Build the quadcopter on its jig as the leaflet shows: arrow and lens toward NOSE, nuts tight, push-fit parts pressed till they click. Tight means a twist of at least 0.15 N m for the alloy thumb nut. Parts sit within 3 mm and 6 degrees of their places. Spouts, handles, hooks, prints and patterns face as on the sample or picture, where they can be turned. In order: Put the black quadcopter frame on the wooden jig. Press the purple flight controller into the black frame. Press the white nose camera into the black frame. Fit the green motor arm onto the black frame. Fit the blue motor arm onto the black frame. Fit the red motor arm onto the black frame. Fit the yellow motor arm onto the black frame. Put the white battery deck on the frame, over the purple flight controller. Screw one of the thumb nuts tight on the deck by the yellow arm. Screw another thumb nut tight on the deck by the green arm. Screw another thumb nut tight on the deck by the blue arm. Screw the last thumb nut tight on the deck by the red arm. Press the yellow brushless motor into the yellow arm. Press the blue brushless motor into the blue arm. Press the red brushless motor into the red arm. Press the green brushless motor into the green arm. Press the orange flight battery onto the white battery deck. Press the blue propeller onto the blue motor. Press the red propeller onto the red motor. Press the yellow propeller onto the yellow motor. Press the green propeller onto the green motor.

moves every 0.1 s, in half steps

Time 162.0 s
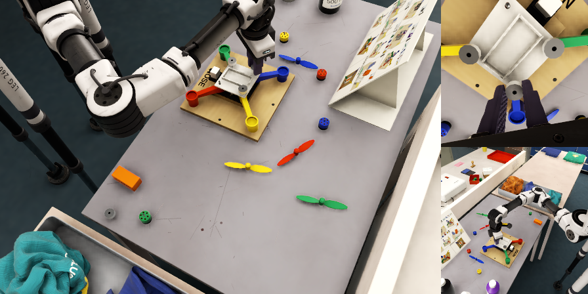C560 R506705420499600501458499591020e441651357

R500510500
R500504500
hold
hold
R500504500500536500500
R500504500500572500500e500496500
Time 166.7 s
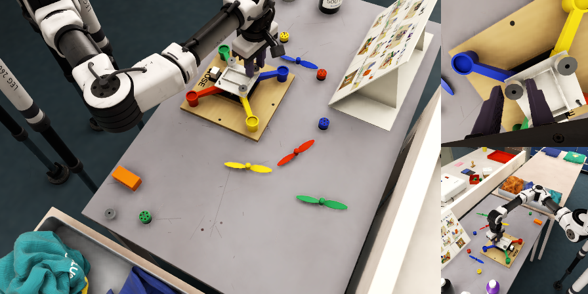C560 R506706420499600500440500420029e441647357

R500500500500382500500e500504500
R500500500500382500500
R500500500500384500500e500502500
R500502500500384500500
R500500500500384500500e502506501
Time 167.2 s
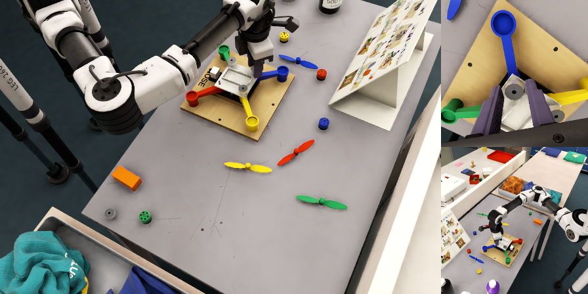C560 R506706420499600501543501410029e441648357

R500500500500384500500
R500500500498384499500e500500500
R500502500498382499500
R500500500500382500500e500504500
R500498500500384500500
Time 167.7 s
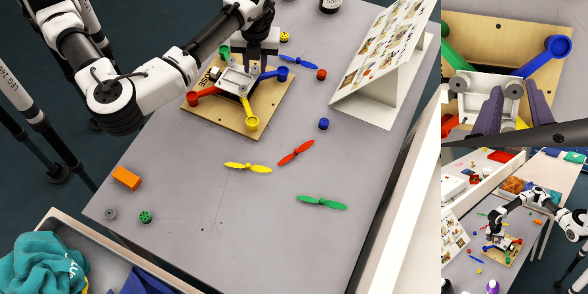C560 R506706420499600501600501496029e441650357

R500500500500384500500e500502500
R500502500500384500500
R501500498500384500500e500502500
R500500500500384500500
R500500500500384500500e500500500
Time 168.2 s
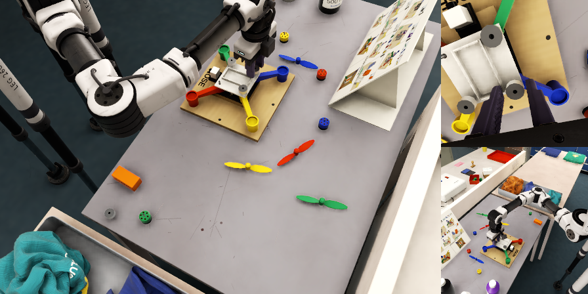C560 R506706420499600501550500587029e442651357

R500500500500382500500
R500500500500382500500e500500500
R500500500500386500500
R500500500500396500500
R500500500501412498470e498502499
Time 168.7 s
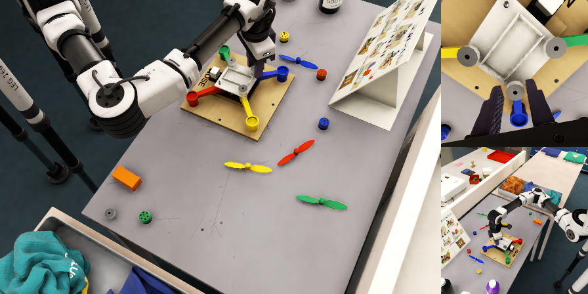C560 R507706420499600500452499588029e442652358

R500500500501448498500
R500500500500482500500
hold
hold
hold
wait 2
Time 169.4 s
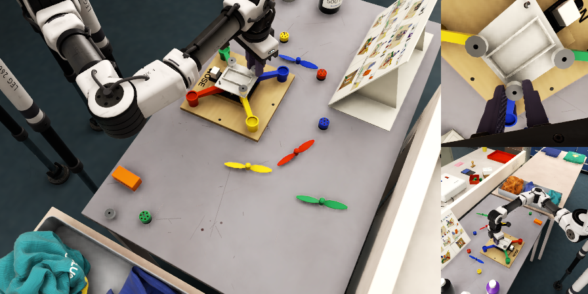C560 R507706420499600501439499579021e442652357

R500500500500536500500
R500500500500574500500
R500500500500598500500e500496500
R500500500500610500500
R500500500500616500500e498492499
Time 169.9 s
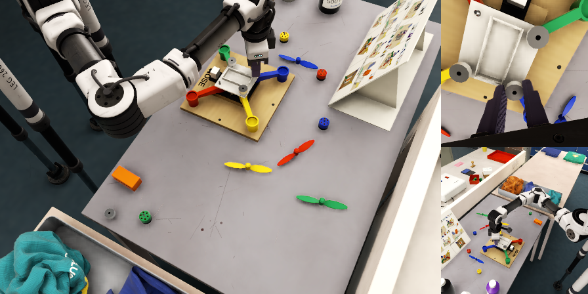C560 R506706420499600501502499600021e442652357

R500500500500616500500
R500500500500616500500e500496500
R500500500500616500500
R500500500500618500500e500496500
R500500500500618500500
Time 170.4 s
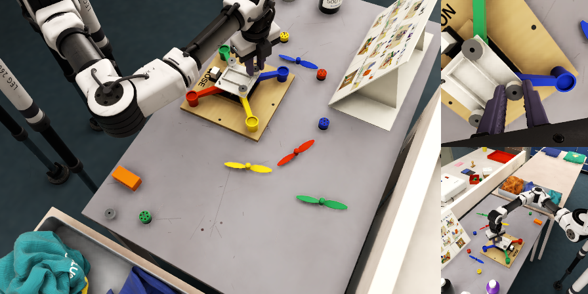C560 R507706420499600500589500545021e442651357

R500500500500616500500e498490499
R500500500500616500500
R500500500500616500500
R500500500500616500500e500492500
R500500500500618500500
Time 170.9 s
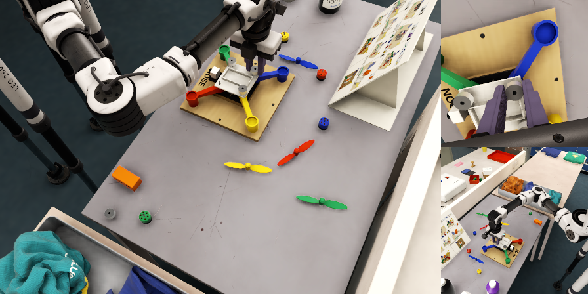C560 R507706420499600500581501442021e442649358

R498500499500618500500
R498500499500616500500e498496499
R498500499500616500500
R500500500500616500500e498490499
R500500500500616500500
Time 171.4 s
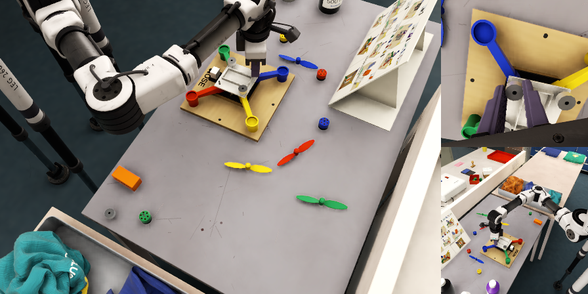C560 R507706420499600500486500401021e442648358

R500500500500618500500e498492499
R499500502500618500500
R499500502500616500500e498490499
R500500500500616500500
R500500500500616500500e496488498
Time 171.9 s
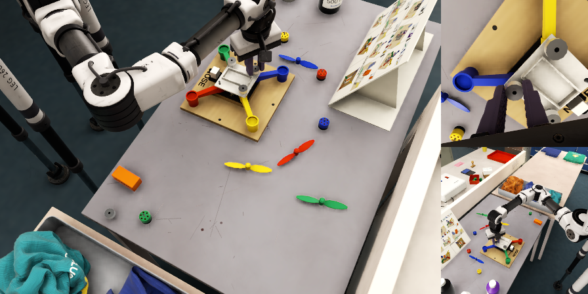C560 R507706420499600501406499467021e441646358

R500500500500614500500
R500500500500606500500
R500500500500588500510
R500500500500552500508e498494499
hold
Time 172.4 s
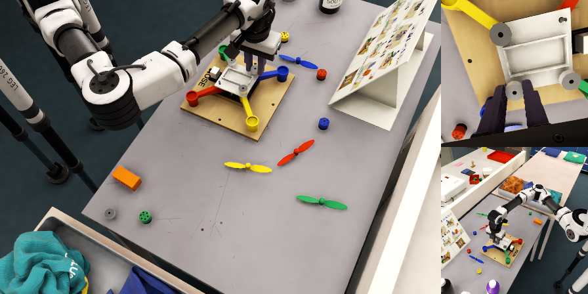C560 R506706420499600501412499548021e441644358

R500500500500504500500
hold
hold
hold
hold
R500500500500462500500
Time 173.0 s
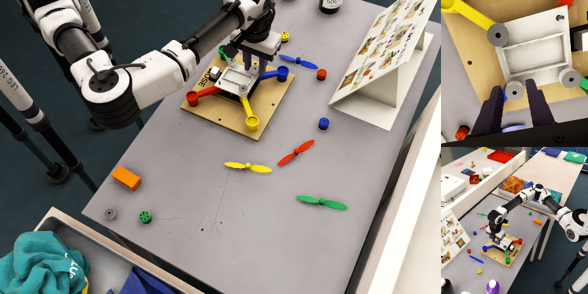C560 R506706420499600501411499547029e441644358

R500500500500424500500e502506501
R500500500500402500500
R500500500500390500500e502504501
R500500500500384500500
R500500500500384500500e502506501
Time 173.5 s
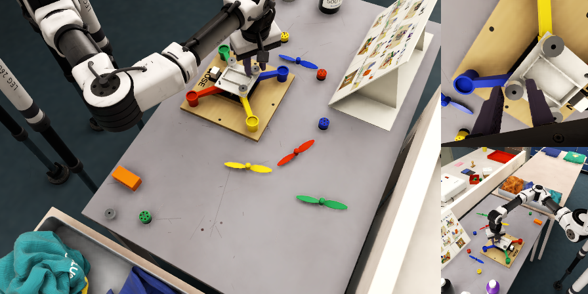C560 R506706420499600501412499453029e441646358

R500500500500384500500
R500500500500384500500e500504500
R500500500500382500500
R500500500500382500500e497506497
R500500500500384500500
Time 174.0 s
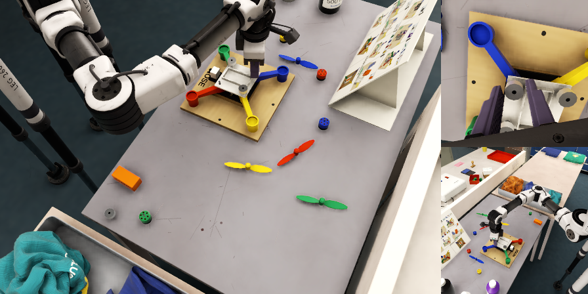C560 R506706420499600501501501400029e441648357

R500500500500384500500e500502500
R500502500500384500500
R501500498500384500500e500504500
R500498500500382500500
R500500500500382500500e502504501
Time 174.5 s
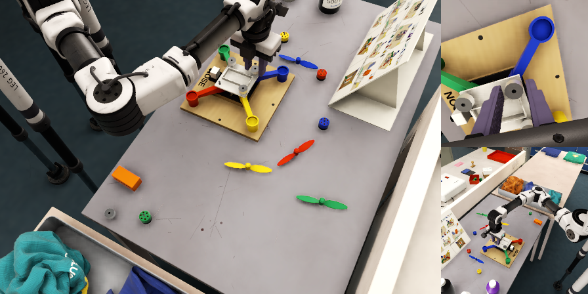C560 R506706420499600501589501455029e442650357

R500502500500384500500
R500502500499384497500e498500499
R500500500501382498500
R500498500500382500500e500502500
R500500500500384500500
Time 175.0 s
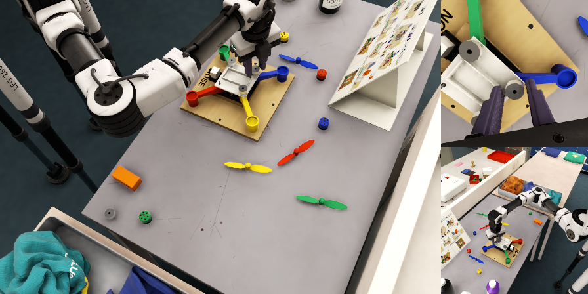C560 R507706420499600501581500558029e441651357

R500500500498384499500e500500500
R500500500500384500500
R500500500500384500500e500500500
R500500500500384500500
R500500500498384499500e502504501
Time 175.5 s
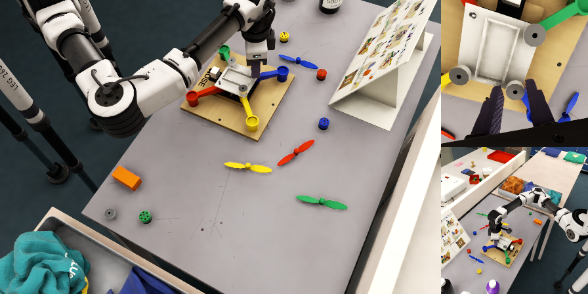C560 R506706420499600500486499599029e442651357

R500500500500394500500
R500500500500412500471e499502497
R500500500500448500500
R500500500
hold
